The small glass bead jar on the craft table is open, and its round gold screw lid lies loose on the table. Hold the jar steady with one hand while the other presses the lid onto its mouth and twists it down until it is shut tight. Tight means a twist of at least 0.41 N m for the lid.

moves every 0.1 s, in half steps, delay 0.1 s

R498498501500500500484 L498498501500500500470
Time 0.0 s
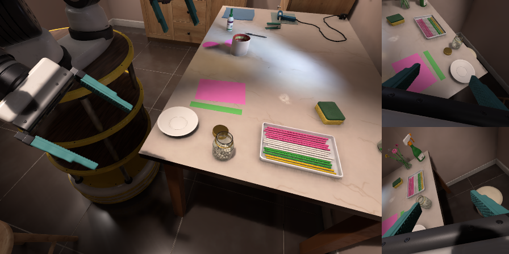C549 R463571304577562486464525410110e380458356 L490570423537568437416497447110e413454479

R504506505499496498500 L504506489502502499500
R517520512497490497500 L510516469504504500500
R531540519494484496500 L522530443507508501500
R544556528493476494500 L532540421510514498500
R553566535490468493500 L537550408514520491500
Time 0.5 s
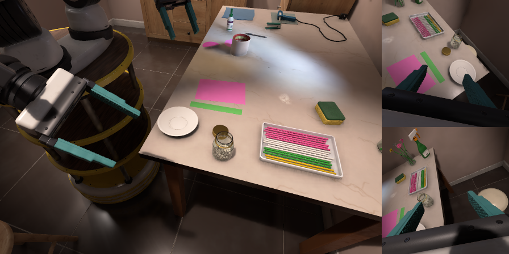C549 R469577307580560492473523406094e384460351 L494575414534571438413499451080e420455477

R559572537488464492500 L539554403515524484500
R560572539488462492500 L541556402518530481500
R559572541490460492500 L542558406520534477500
R559568541489458490500 L544560409526540475500
R559564541487458491500 L546564413535544471500
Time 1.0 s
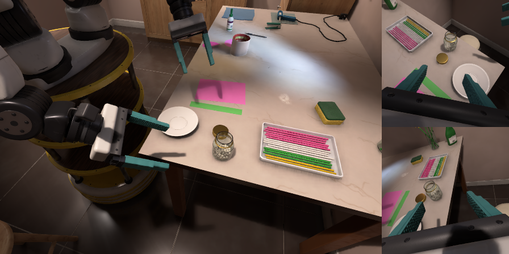C549 R486598318582554515510513401094e401477331 L506591387529576442404520478080e445465461

R544548533488466492500 L539556431533538476500e536544402
R524528520494480496500 L523536459525526486500e496526392
R513514514497486497500 L514520478521518493500e478516400
R513510514497488497500 L513518481520516495500
R514512511497490497500 L516524482520516495500
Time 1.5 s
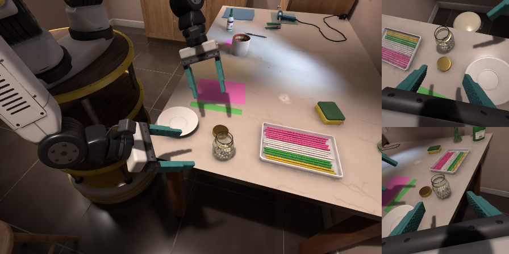C549 R496608324579552532535504407094e413492322 L514604372525587457407535516080e450476430

R512514512497490497500 L513524481520516495500
R515514513495488498500 L514526478521518497500
R526522519495488498500 L521542468535530504500
R537532523497492499500 L529560462551540510500
R536532521500496500500 L527560468549536515500
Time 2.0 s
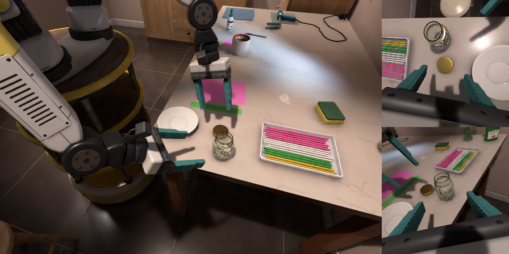C549 R502615328577552538545500410094e419499320 L520615363515597480415523548080e445494401

R531524519 L519548480538526520500
R524516518 L515532489524518518500
R515510513 L508522494512510512500
R507502506 L504510498505504506500
hold
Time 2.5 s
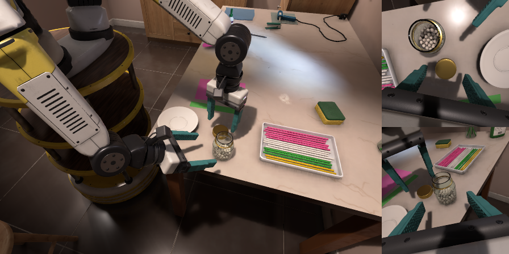C549 R508619331576552539545501411094e424503320 L524624360500600500422500563080e451514392

hold
R498498501
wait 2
R497498503 L497498503
hold
R497496503 L497496503
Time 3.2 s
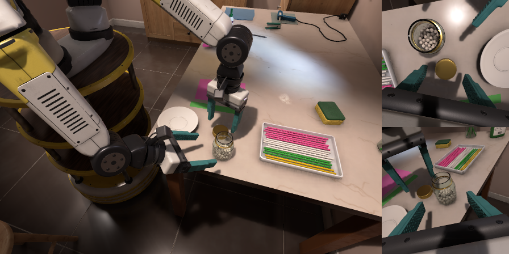C549 R508619331576552539545501411094e424503320 L524624360500600500422500563080e452515392

hold
hold
hold
R513506509499500498488 L498506505500500500494
R527514516 L499516507
R540522524 L498526505
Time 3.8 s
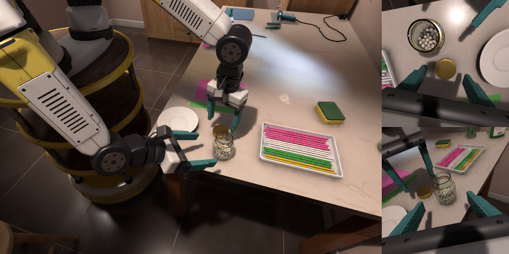C549 R510620332577551539545500411094e426505320 L524625360500600500422500563080e452516392

R548528528 L497530503
R548530528 L499530503
R542526525 L499526503
R533520520 L497520503
R525516517 L497516503
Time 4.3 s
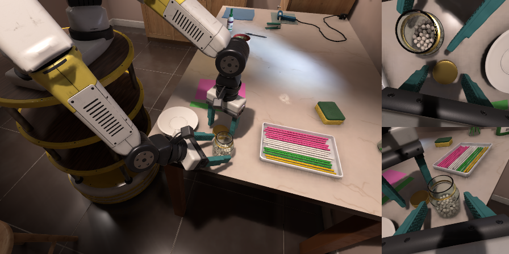C549 R522627338577551539545500411082e433513322 L524632361500600500422499563074e453520391

R517512512 L498510501
R510508508500500500460 L500506500499500498460
R506502504500500500460 L499502503499500498460
R502498504498500501460 L497500503500500500460
hold
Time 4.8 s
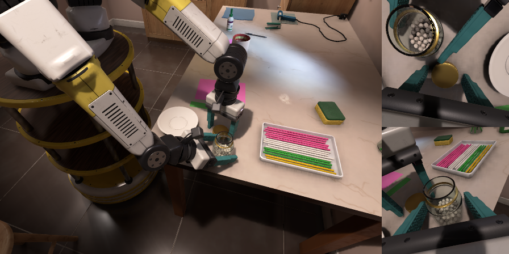C549 R527631340577551539545500411082e436517323 L524635361500600500423500563074e454521391

R497498503500500500460
R498498501500500500460 L499498503500500500460
R498500501500500500490 L499494503500500500490
R499500503500500500490 L499476503500498500490
R499500503500500500490 L498452501498496501490
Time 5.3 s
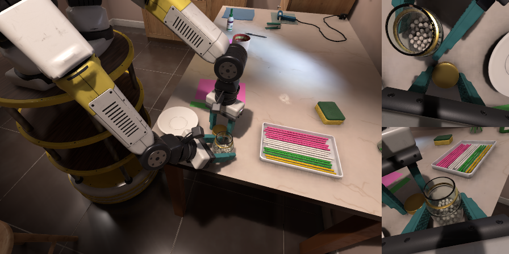C549 R527631341576551539545500411063e436516323 L524635361500600500422500563054e454521391

L498422496498484501500
L498402490500468500500
L498406472502444499500e477486489
L500426456500426500500e485514481
L497460442500428500500
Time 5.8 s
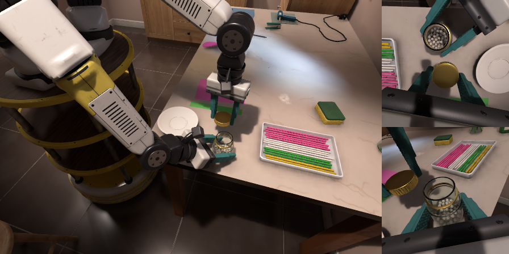C549 R527631341576552539545500411063e436516323 L524614357500600500409500541054e449512391

L498488437500440500500
L497506442500458500500
L497514455498474501500
L497514470498486501500
L499510483
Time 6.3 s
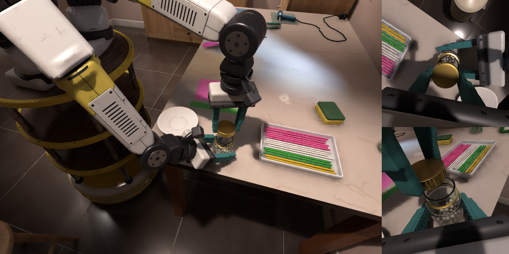C549 R527631341576552539545500411063e436516323 L523611341500600501400500491054e451526387

L497504495
hold
L498498501
hold
hold
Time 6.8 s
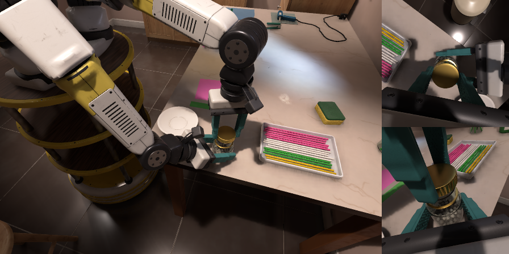C549 R527631341576552539545500411063e436516323 L523612339500600500400500490054e451527387

L495502504
L494506507
L496510506
L497514503
L499516503
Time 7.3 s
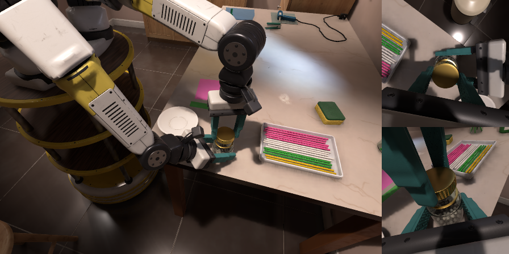C549 R527631341576552539545500411063e436516323 L523614339500600500400500491054e451527387

L499514503
hold
L497504503
hold
hold
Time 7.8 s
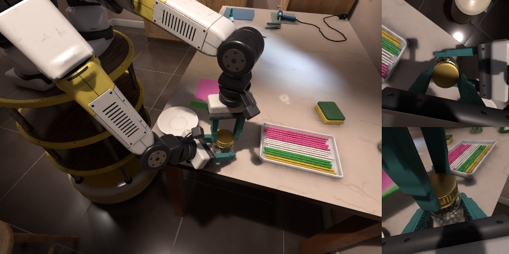C549 R527631341576551539545500411063e436516323 L523617339500600500400500491054e451529387

hold
L497504503500514500500
L497504503500538500500
L497502503498560501500
L497502503500578500500
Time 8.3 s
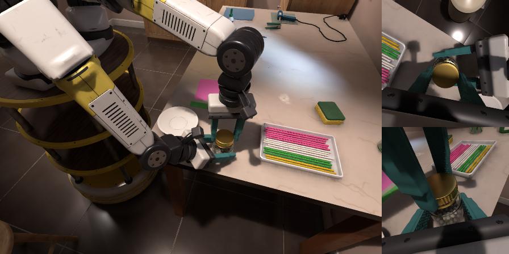C549 R527631341577551539545500411063e436516323 L523617339500600500400500504054e451528387

L497502503500588500500
L497500503500592500500
L497500503500592500500
L497502503500590500500
L497502503498590501500
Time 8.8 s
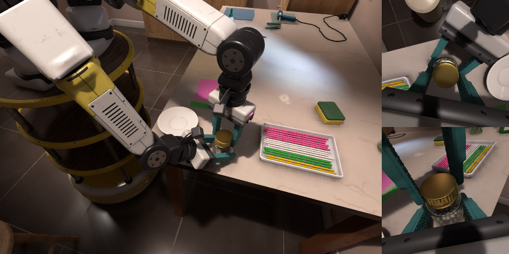C549 R527631341577551539545500411063e436516323 L523617339500600500434500575054e453526389

L495500504500592500500
L495500504500592500500
L495500504500590500500
L496502506500590500500
L496502506500590500500
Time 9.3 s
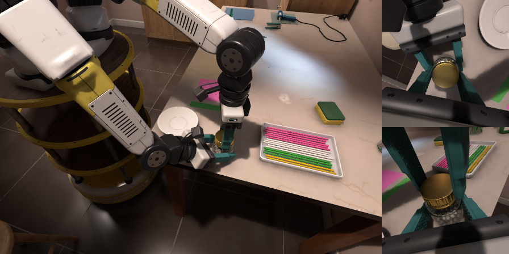C549 R527631341577551539545500411063e436516323 L523617339500600500522500598054e456524392

L496502506500590500500
L496502506500592500500
R498500501 L496502506500592500500
L496502506500590500500
L498502505500590500500
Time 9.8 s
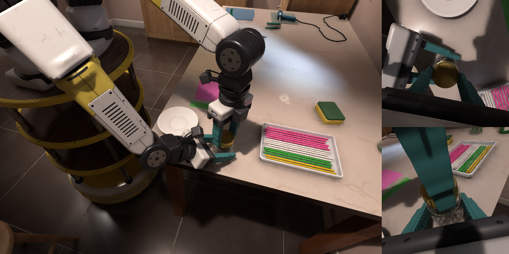C549 R527631341577551539545500411063e436516323 L523617339500600500584500554054e458523394

L498502505502590499500
L499502507502590499500
L499504507500592500500
L499504507500592500500
L499504507502590499500
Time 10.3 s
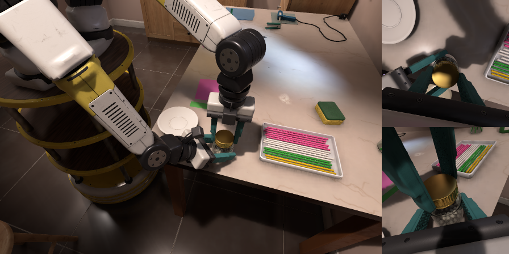C549 R527631341577551539545500411063e436516323 L523617339500600500596500472054e461523397

L499504507502588499500
L499504507500582500500
L501502506499574498500
L501504506499564498500
L501504506500554500500
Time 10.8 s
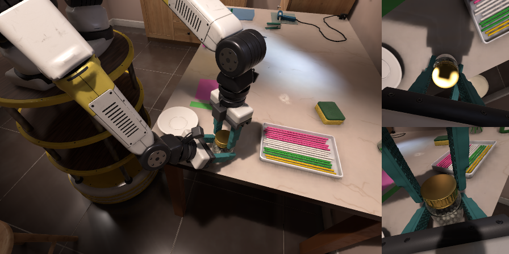C549 R527631341577551539545500411063e436516323 L522618339500600500542500409054e464523400

L501504506499548498500
L500504504499544498500
L500504504502540499500
L498504505502530499500
hold
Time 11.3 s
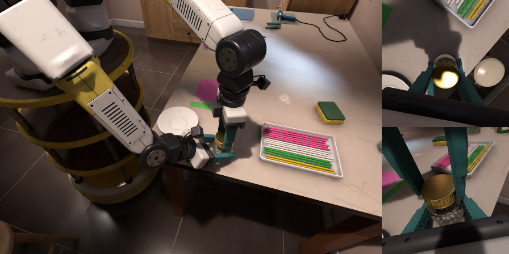C549 R527631341577551537543500410063e436516323 L523618339500600500508500400054e465523401

L498504505500508500500
hold
hold
R499498503500500500500 L497498503500500500500
hold
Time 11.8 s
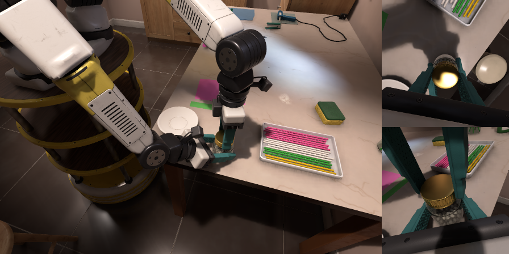C549 R527631340577551537543500410063e436516323 L523618339500600500503500400054e466523402

hold
hold
R499498503500500500527 L497498503500500500518
hold
hold
hold
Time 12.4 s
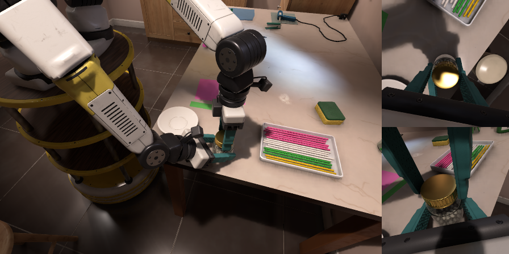C549 R527631340577551537543500410063e436516323 L523618339500600500503500400072e466523402

hold
hold
L499498503
hold
R491494500500498500500 L498492505500502500500
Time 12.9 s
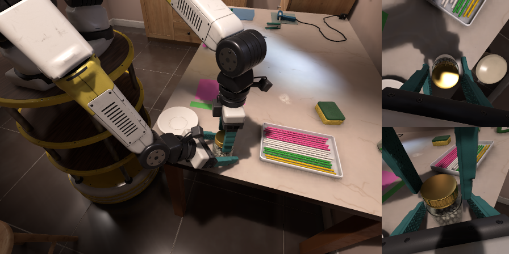C549 R527631340577551537543500410090e436516323 L523618339500600500503500400072e466523402

R474482492500496500500 L495476509500504500500
R459468482 L496458515496504495500
R444454473 L498448525487502486500
R438448471 L498444534482500480500
R441448472 L495448542475500474500
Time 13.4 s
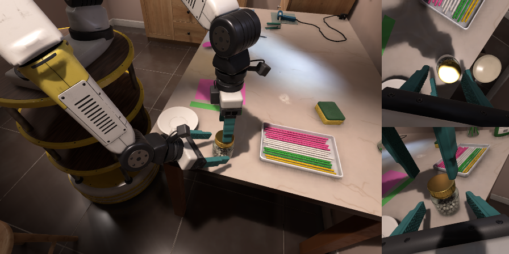C549 R515622335577551538544500410090e427506321 L523607344509599492500492400072e462504410

R450450477500498500500 L495454546471500470500
R459454482 L492460554467500467500
R469464486 L488466556463500462500
R479476492 L486470555463500462500
R490488498 L483478543467500467500
